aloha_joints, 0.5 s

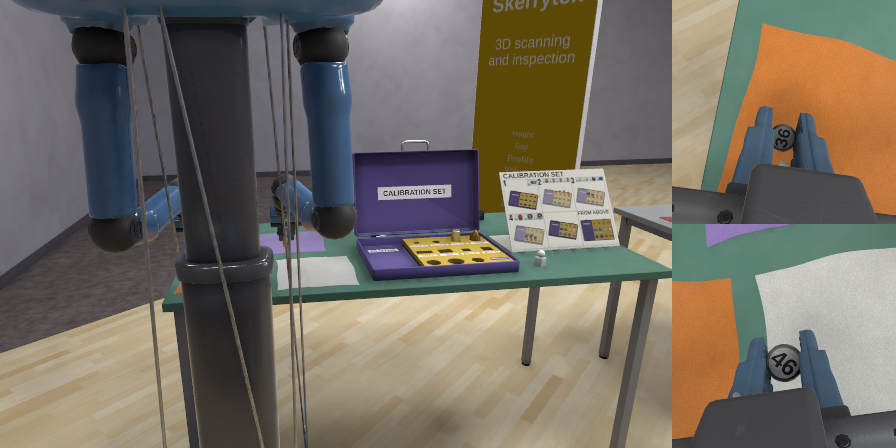R joints -17 -15 113 -11 -65 19, 461 -139 131, 57 -1 -82, -1 -100 0, 25. L joints -16 -15 113 -10 -65 17, 461 141 131, 57 -1 -82, -1 -100 0, 19. Torso joints 801. Base. Camera -979 -81 594, 95 -14 -29, -15 -99 -1
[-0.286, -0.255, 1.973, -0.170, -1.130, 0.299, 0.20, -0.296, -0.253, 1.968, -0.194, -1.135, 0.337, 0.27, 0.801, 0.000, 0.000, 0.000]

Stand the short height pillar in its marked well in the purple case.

[-0.291, -0.255, 1.973, -0.175, -1.132, 0.304, 0.01, -0.291, -0.255, 1.970, -0.190, -1.133, 0.332, 0.00, 0.801, 0.007, -0.113, 0.000]
